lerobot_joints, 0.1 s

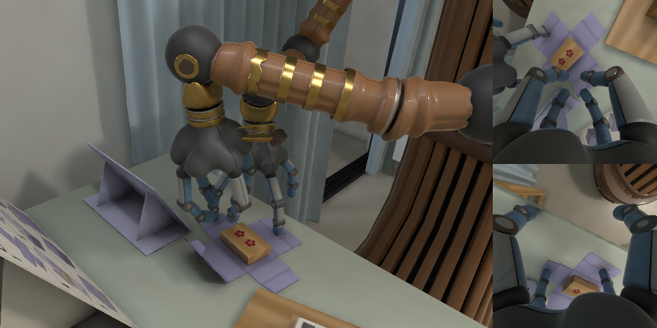R joints 57 27 -93 103 27 -103 -43, 542 -136 21, -2 -2 -100, 9 100 -2, 180, tips 0 -100 179, 100 0 179, 0 100 179, -100 0 179. L joints 5 46 -52 70 43 -107 -41, 693 -29 131, -17 -2 -98, -8 100 0, 38, tips 0 29 179, 29 0 179, 0 -29 178, -29 0 179. Torso joints 485. Camera 1006 492 568, -50 -71 -50, -83 55 4
{"right_j1.pos": 57.2, "right_j2.pos": 26.9, "right_j3.pos": -92.6, "right_j4.pos": 103.5, "right_j5.pos": 27.3, "right_j6.pos": -102.5, "right_j7.pos": -43.4, "right_grip.pos": 92, "right_thumb_x.pos": 0.0, "right_thumb_y.pos": -99.7, "right_thumb_z.pos": 178.7, "right_index_x.pos": 100.1, "right_index_y.pos": 0.3, "right_index_z.pos": 178.9, "right_middle_x.pos": -0.2, "right_middle_y.pos": 99.9, "right_middle_z.pos": 179.0, "right_ring_x.pos": -99.6, "right_ring_y.pos": 0.2, "right_ring_z.pos": 178.9, "left_j1.pos": 5.3, "left_j2.pos": 46.1, "left_j3.pos": -51.6, "left_j4.pos": 69.6, "left_j5.pos": 42.7, "left_j6.pos": -106.8, "left_j7.pos": -40.6, "left_grip.pos": 19, "left_thumb_x.pos": 0.0, "left_thumb_y.pos": 28.5, "left_thumb_z.pos": 178.7, "left_index_x.pos": 29.0, "left_index_y.pos": 0.1, "left_index_z.pos": 178.9, "left_middle_x.pos": 0.3, "left_middle_y.pos": -29.0, "left_middle_z.pos": 178.5, "left_ring_x.pos": -28.6, "left_ring_y.pos": 0.2, "left_ring_z.pos": 178.6, "t1.pos": 484.9}

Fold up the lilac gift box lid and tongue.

{"right_j1.pos": 52.8, "right_j2.pos": 27.5, "right_j3.pos": -90.2, "right_j4.pos": 99.8, "right_j5.pos": 28.0, "right_j6.pos": -104.5, "right_j7.pos": -42.4, "right_grip.pos": 85, "right_thumb_x.pos": 0.0, "right_thumb_y.pos": -100.4, "right_thumb_z.pos": 178.6, "right_index_x.pos": 100.4, "right_index_y.pos": 0.3, "right_index_z.pos": 178.7, "right_middle_x.pos": -6.4, "right_middle_y.pos": 89.6, "right_middle_z.pos": 181.2, "right_ring_x.pos": -85.7, "right_ring_y.pos": 3.0, "right_ring_z.pos": 182.0, "left_j1.pos": 5.4, "left_j2.pos": 46.2, "left_j3.pos": -51.6, "left_j4.pos": 69.4, "left_j5.pos": 43.1, "left_j6.pos": -106.6, "left_j7.pos": -41.8, "left_grip.pos": 22, "left_thumb_x.pos": 0.0, "left_thumb_y.pos": 33.5, "left_thumb_z.pos": 178.7, "left_index_x.pos": 33.0, "left_index_y.pos": 0.1, "left_index_z.pos": 178.9, "left_middle_x.pos": 0.3, "left_middle_y.pos": -33.0, "left_middle_z.pos": 178.5, "left_ring_x.pos": -32.6, "left_ring_y.pos": 0.2, "left_ring_z.pos": 178.6, "t1.pos": 484.0}
